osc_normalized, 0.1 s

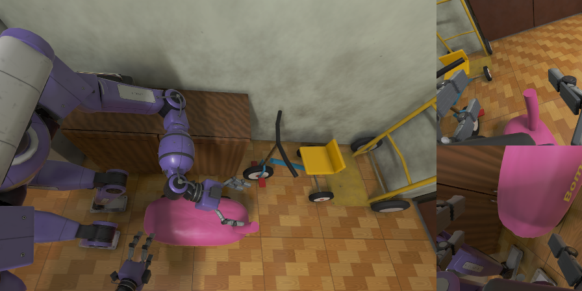R 354 -139 342, 19 81 -55, 6 -57 -82, 128. L 718 -22 618, 93 -12 -34, -13 -99 -1, 117. Camera 574 -193 1351, 6 48 -87, 100 1 8

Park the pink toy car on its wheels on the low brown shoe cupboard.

[-0.091, -0.005, -0.102, 0.083, -0.042, -0.002, -1.00, 0.006, -0.052, -0.136, 0.000, -0.007, -0.016, -0.41]
